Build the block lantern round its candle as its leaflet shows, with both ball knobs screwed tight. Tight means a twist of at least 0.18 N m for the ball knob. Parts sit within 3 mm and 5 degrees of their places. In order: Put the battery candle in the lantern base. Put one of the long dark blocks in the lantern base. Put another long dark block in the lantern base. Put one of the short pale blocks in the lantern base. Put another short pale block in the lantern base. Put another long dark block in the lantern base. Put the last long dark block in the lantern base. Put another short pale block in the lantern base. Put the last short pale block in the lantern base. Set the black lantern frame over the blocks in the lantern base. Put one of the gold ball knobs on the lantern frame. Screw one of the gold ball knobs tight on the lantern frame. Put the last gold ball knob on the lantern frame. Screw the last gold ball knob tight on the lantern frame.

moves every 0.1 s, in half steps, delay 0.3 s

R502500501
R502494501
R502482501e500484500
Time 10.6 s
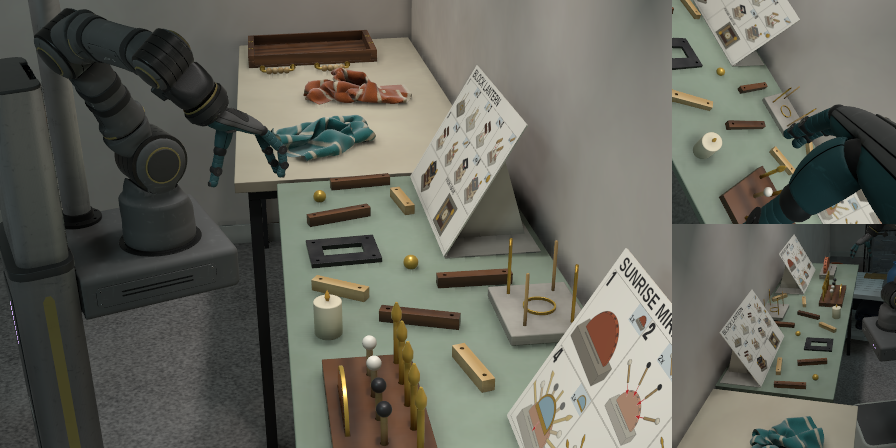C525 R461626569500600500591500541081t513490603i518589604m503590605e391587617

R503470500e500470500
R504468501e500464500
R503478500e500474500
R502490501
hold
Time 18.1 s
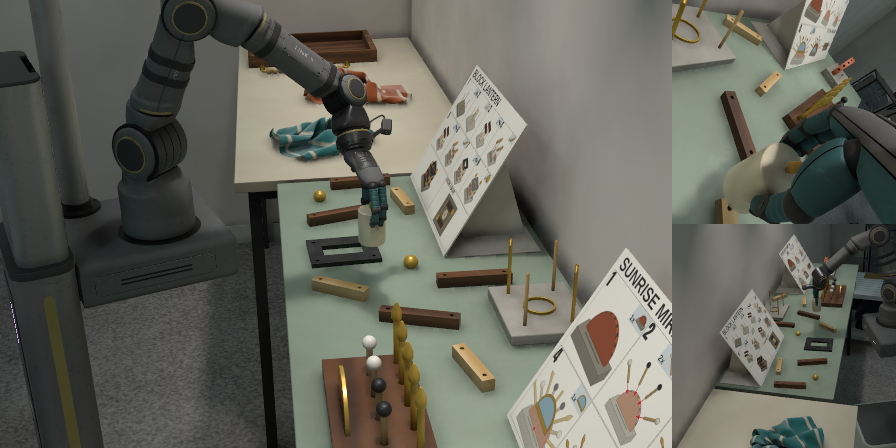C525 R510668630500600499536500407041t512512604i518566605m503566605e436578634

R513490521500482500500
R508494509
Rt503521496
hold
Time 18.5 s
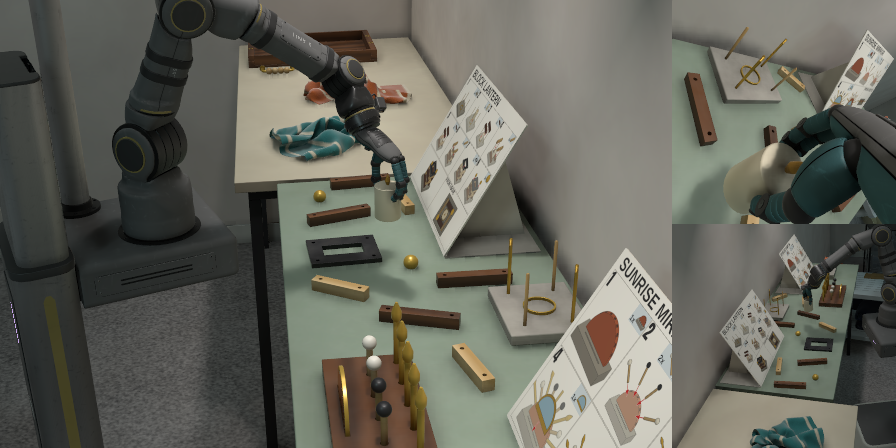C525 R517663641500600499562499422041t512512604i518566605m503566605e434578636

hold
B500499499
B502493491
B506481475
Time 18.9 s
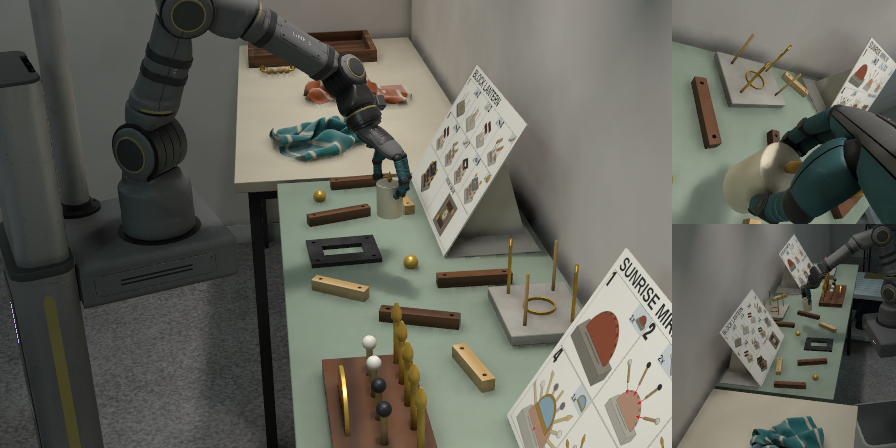C525 R517663642500600500564500423041t513512604i518566605m503566605e434578636

B510467458
B512456444
B514448434
B514446430
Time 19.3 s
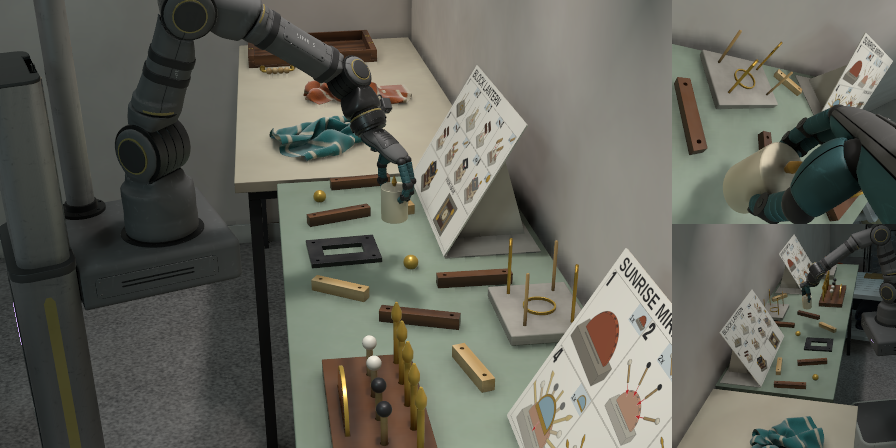C525 R520662633500600499560499420041t513512604i518566605m503566605e437578632

B514448433
B512454441
B510464454
B507477471
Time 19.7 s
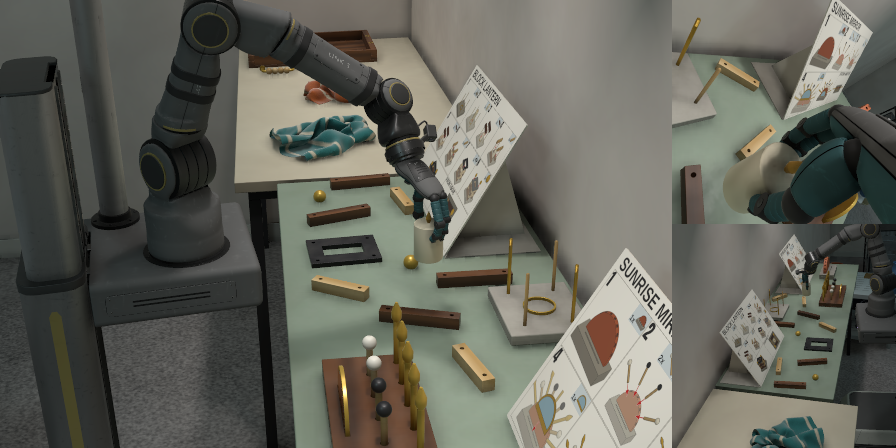C525 R531663597500600500546500411041t513512604i518566605m503566605e448578609

Rt500521495 B503491488
hold
hold
hold
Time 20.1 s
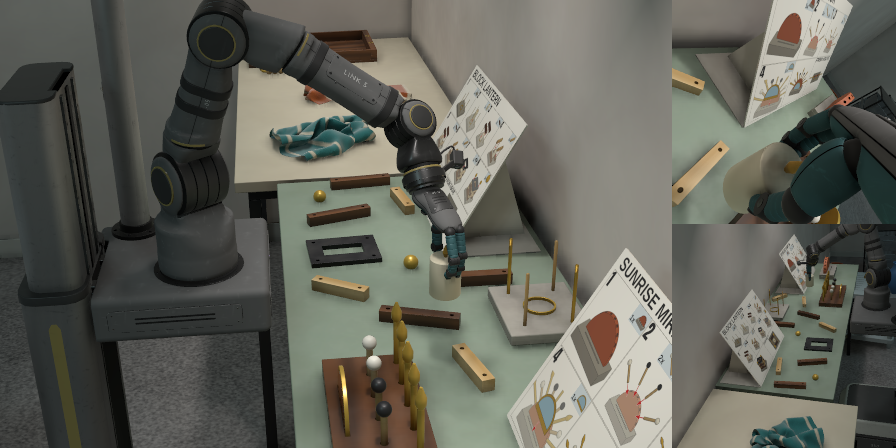C525 R534663566500600500533500406041t513512604i518566605m503566605e454578590

hold
R504498508500492500500
R506498521500480500500
R515496541500460500500
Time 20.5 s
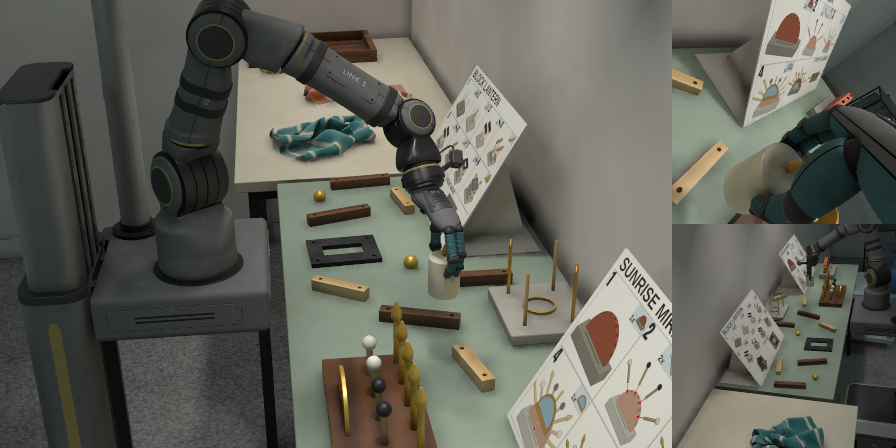C525 R534663567500600500534500406041t512512604i518565605m503566605e454578590

R524494559500442500500t502521496
R540492577500424500500
R557490588502410501500
R583490591502404501500
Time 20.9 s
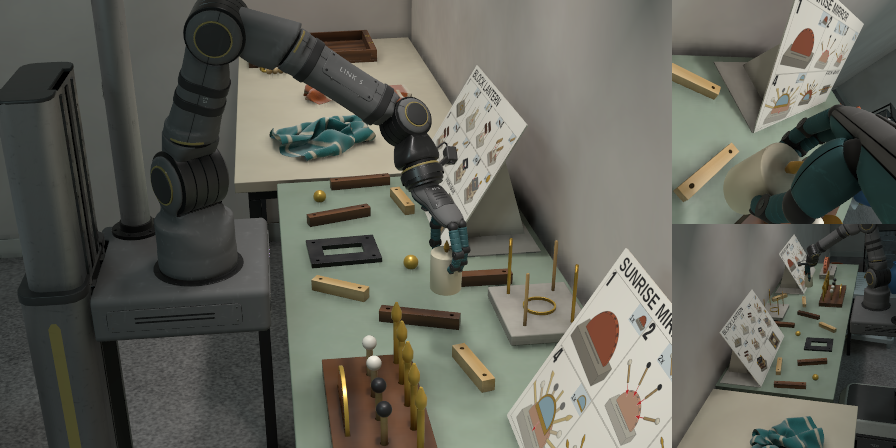C525 R535662571500600500547500412041t512512604i518565605m503566605e453577591

R605490589503402500500e552530437
R628490577501410498500e581556411
R640496566501418498500
R642520554501428498500
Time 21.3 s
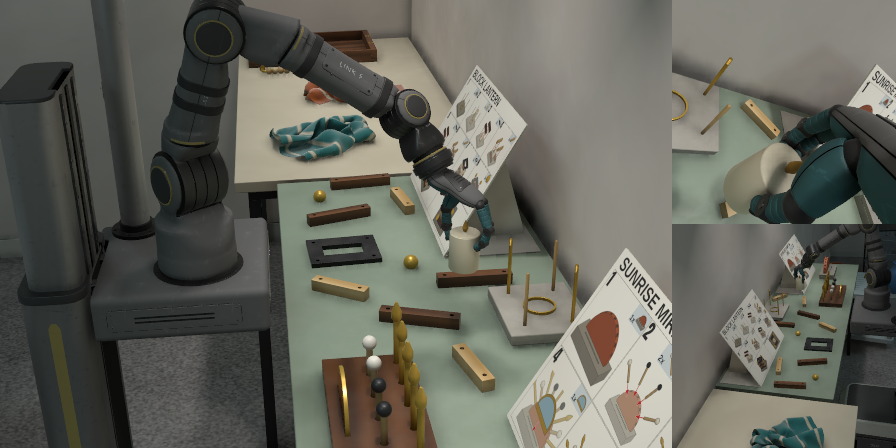C525 R546661586499600499585501447041t512512604i518565605m503566605e452577592

R628552546501438498500
R590588529501458498500
R551604516501476498500
R521592506
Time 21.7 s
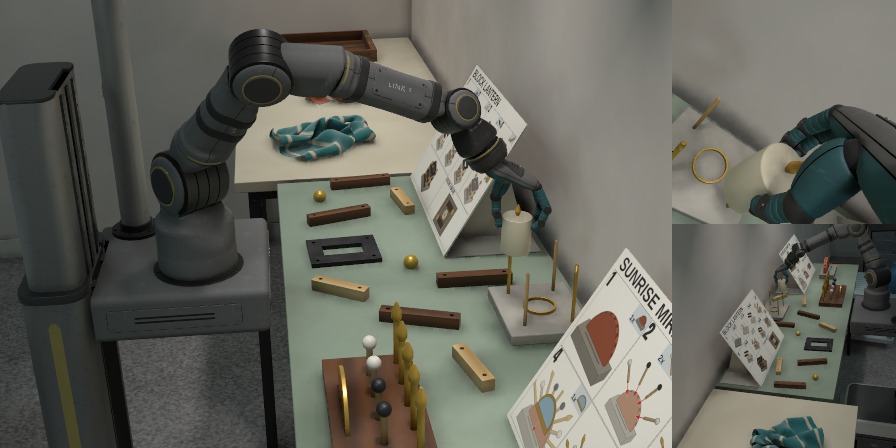C525 R569661598499600500600501493041t512512604i518565605m503566605e468589577

R506566502
R500536500
hold
hold
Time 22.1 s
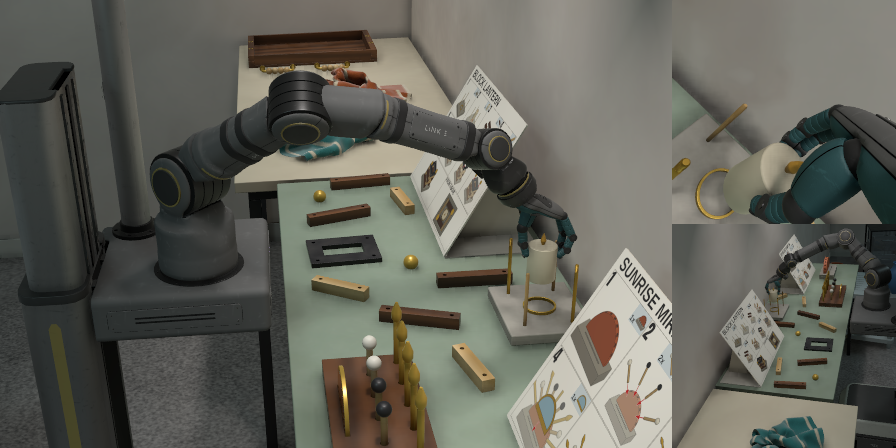C525 R578676601499600500600501508041t512512604i518565605m503566605e482603574

hold
Rt503521496
hold
hold
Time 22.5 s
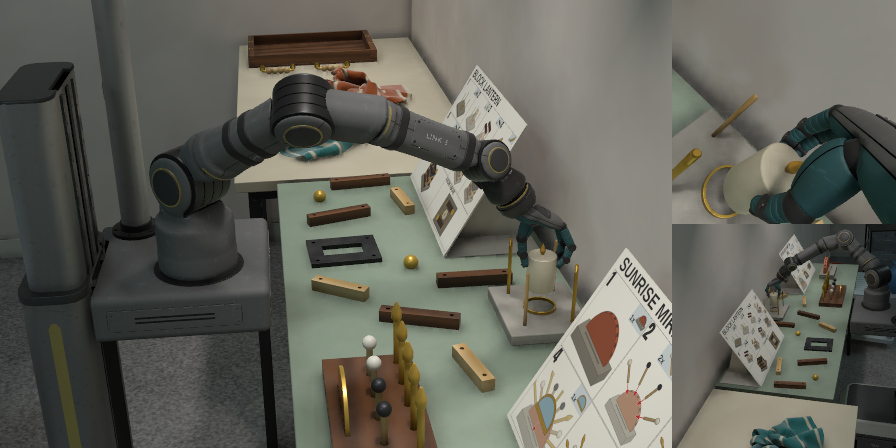C525 R578680601500600500600500508041t512512604i518565605m503566605e483604575

R501498498
hold
R500498497
hold
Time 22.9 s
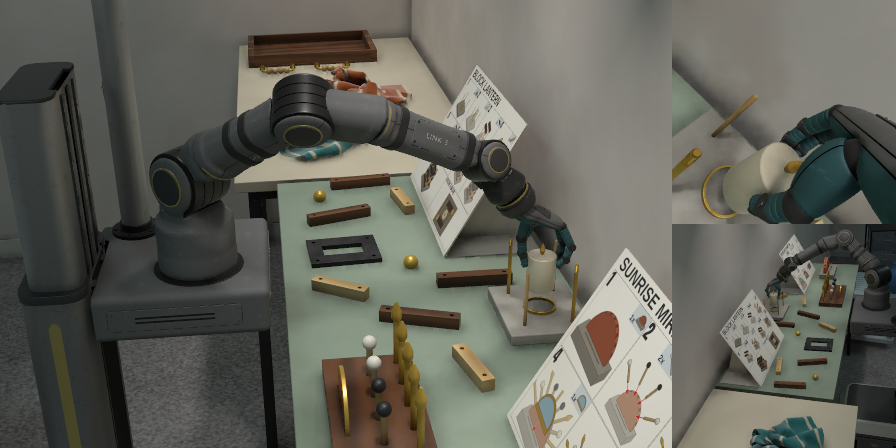C525 R578680601500600500600500507041t513512604i518565605m503565605e483604575

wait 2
R502514501
R503530503502500501500e512520495
R503542505
R505544504502500504500
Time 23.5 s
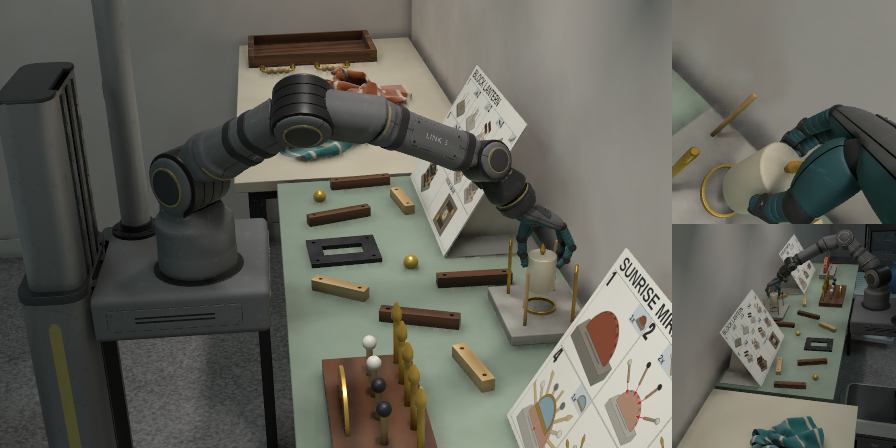C525 R578680601500600500600500507041t513512604i518565605m503565605e483604574

R503538503
R502530501t501516498i499490499m501494499
R499518502t500506500i500497500m500498500
Rt500499500i500501500m500501500
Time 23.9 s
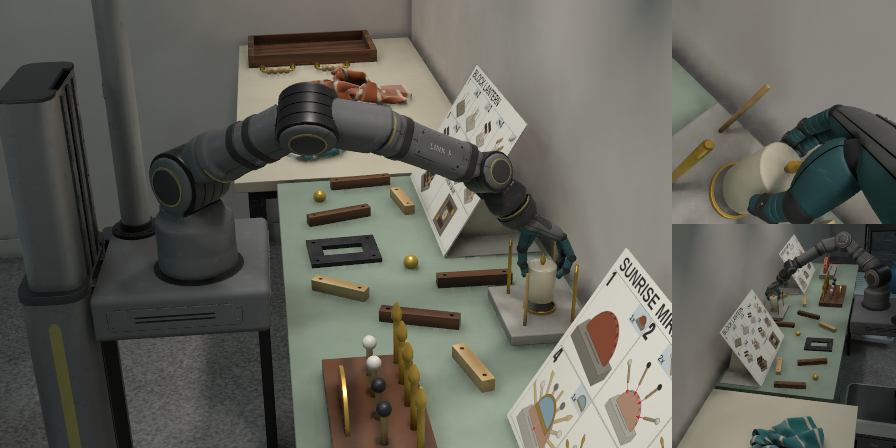C525 R579686602499600501600501508041t513512604i518565605m503565605e485607574

Rt500499500i500501500m500501500
Rt500499500i500502500m500502500
Rt500498500i500502500m500503500
Rt500495500i500505500m500506500
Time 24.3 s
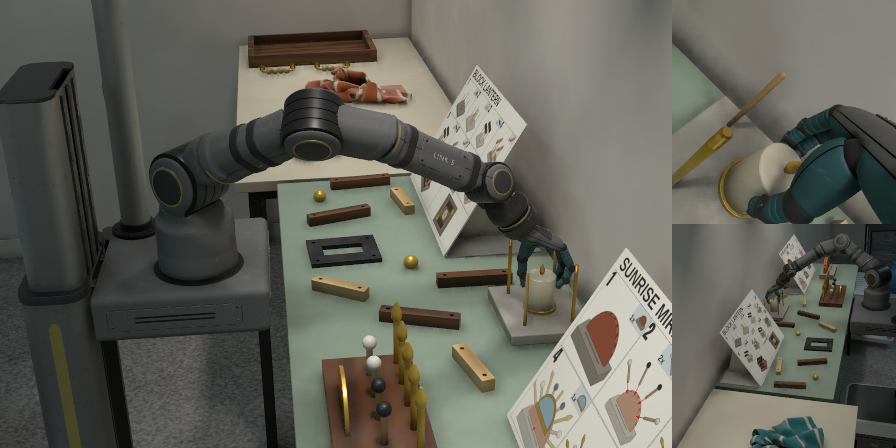C525 R579690602498600501600502508043t513511604i518566606m503566605e486609575

Rt500495500i500506500m500506500
Rt500497500
hold
hold
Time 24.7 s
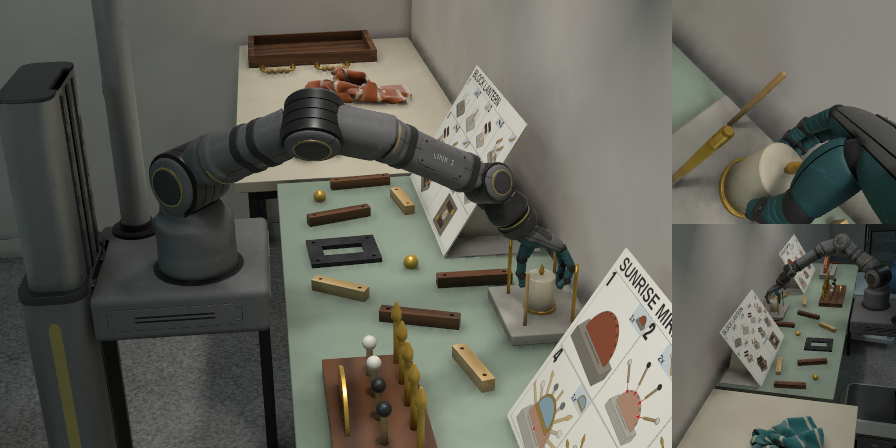C525 R579690602498600501600502508050t513507604i518569606m503570605e486609575

hold
R501486498
R501468498
R501432498
R496404502503500500500t500504500i500499500m500497500
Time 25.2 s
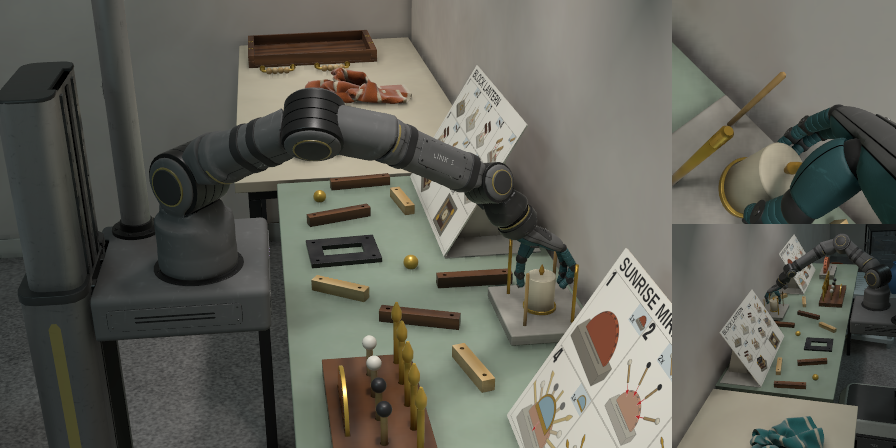C525 R579690602498600501600502508057t513505604i518574606m503574605e486609575

R476386517518500497500t500509500i500493500m500492500
R451388532537500496500t500501500i500497500m500496500e435458457
R419430555556504494500t500506500i500497500e420464443
R401476574566510495500t500501500i500499500m500498500e422470447
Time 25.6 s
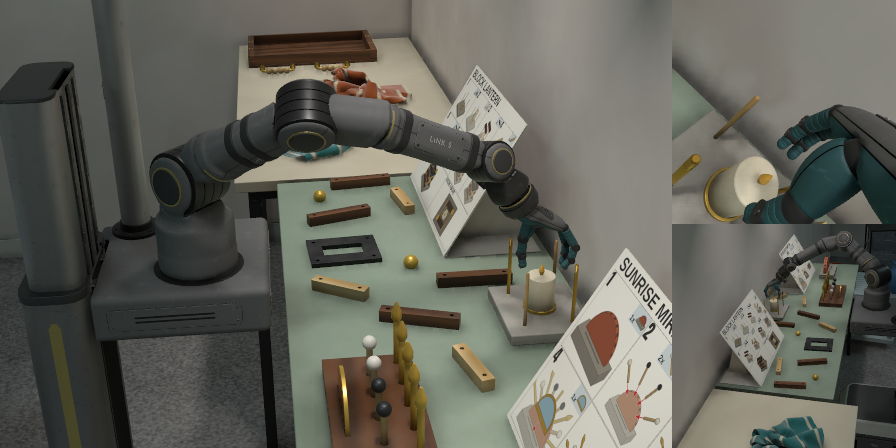C525 R579679602498600502600502507054t513506605i518573606m503572605e484606574

R407508579554522497500t500504500i500496500m500495500e440448500
R426518574533532501500t499504500i500496500m500495500e463422570
R444520568515540507500i500495500e477406636
R455514559506542508500t500506499i500496499m500498499
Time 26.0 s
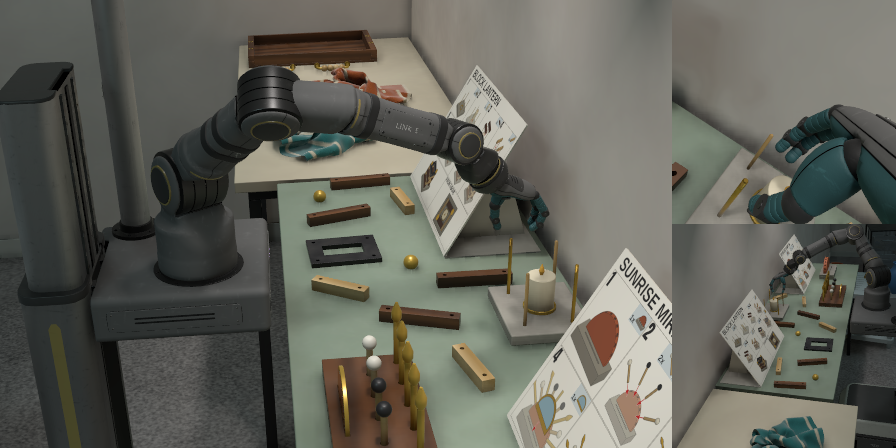C525 R568667611502596528600497505045t513511605i518569606m503568605e472598567

R466504545502540507500t500499500i500498500m500499500
R477496531499538504500t501500500
R484494526496538505500t500499500
R487496525495538506500
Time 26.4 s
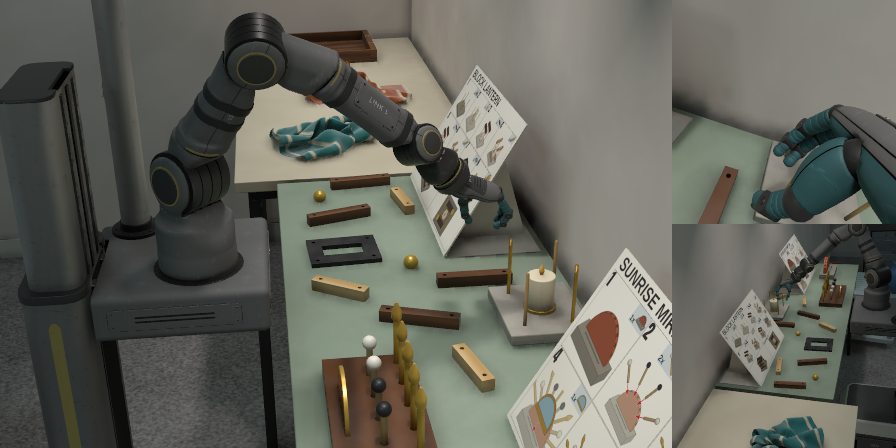C525 R556671624508591540598500481034t513516604i518563605m503563605e466584584

R487498525492538506500
R480506525492556509500
R471510526491576508500
R465516523492592506500
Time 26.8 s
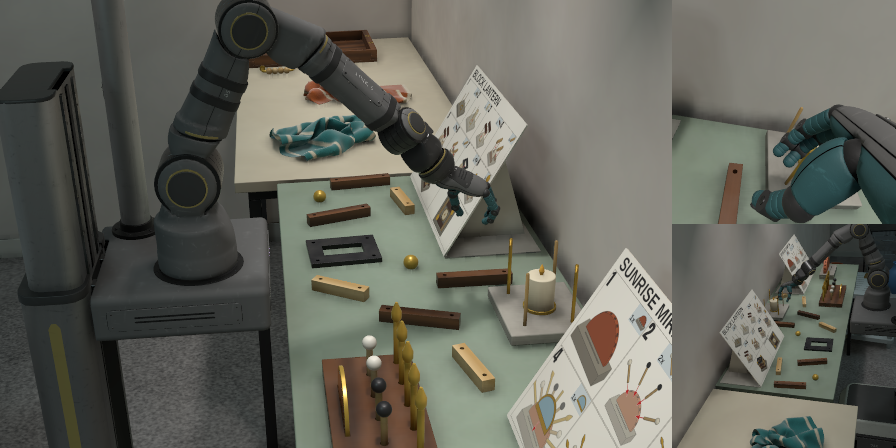C525 R553670629514592537591503459035t513516604i518563606m503563605e462579605

R462520518492598504500
R463532511493602502500
R464548506493600502500
R469576503493582502500
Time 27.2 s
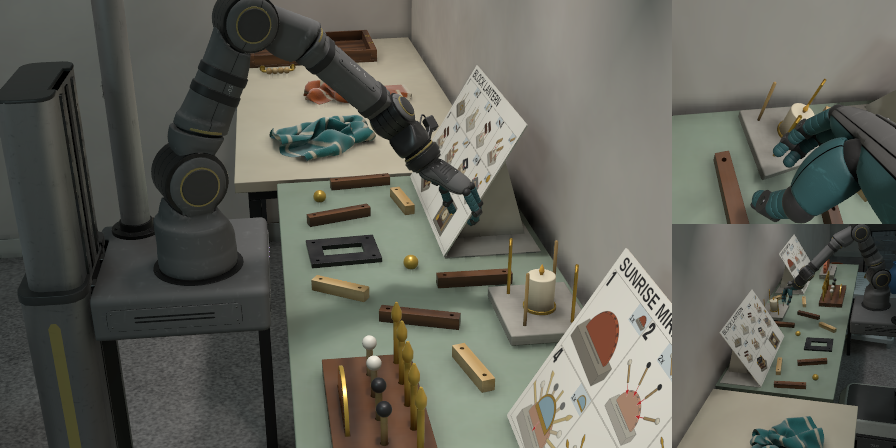C525 R548672633523594525565504424035t513516604i518563606m503563605e461580614

R477598502495558503500
R487592500496530502500
R496570499
R498538499
